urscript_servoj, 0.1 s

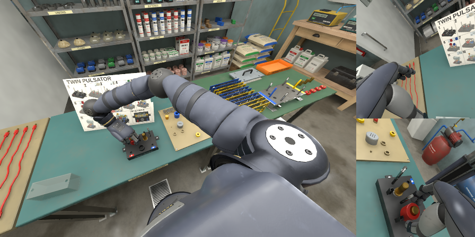R joints 87 2 -115 58 -61 100 28, 494 -52 65, 0 0 -100, -91 -42 0, 40, tips 15 19 124, 24 74 125, 6 75 126, -10 41 58, -22 41 52. L joints 78 49 -47 104 62 -98 40, 574 265 348, 0 0 -100, -100 0 0, 96, tips 15 12 123, 21 -106 124, 4 -106 125, -13 -107 122, -28 -104 102. Torso joints 707. Base. Head -39 51. Camera 110 -48 605, 49 -39 -78, -63 -78 0
servoj([1.5216, 0.0350, -1.9995, 1.0195, -1.0720, 1.7492, 0.4901]) # right
rq_move(148) # right
set_thumb([0.015, 0.019, 0.124]) # right
set_index([0.024, 0.074, 0.125]) # right
set_middle([0.006, 0.075, 0.126]) # right
set_ring([-0.010, 0.041, 0.058]) # right
set_little([-0.022, 0.041, 0.052]) # right
servoj([1.3659, 0.8622, -0.8221, 1.8076, 1.0777, -1.7158, 0.7059]) # left
rq_move(0) # left
set_thumb([0.015, 0.012, 0.123]) # left
set_index([0.021, -0.106, 0.124]) # left
set_middle([0.004, -0.106, 0.125]) # left
set_ring([-0.013, -0.107, 0.122]) # left
set_little([-0.028, -0.104, 0.102]) # left
set_torso([0.707])
set_base([0.000, 0.000, 0.0000])
set_head([-0.6781, 0.8899])

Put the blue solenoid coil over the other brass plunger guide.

rq_move(144) # right
set_index([0.024, 0.075, 0.125]) # right
set_ring([-0.010, 0.041, 0.064]) # right
set_little([-0.022, 0.040, 0.056]) # right
set_base([0.000, 0.000, 0.0001])
set_head([-0.6751, 0.8892])
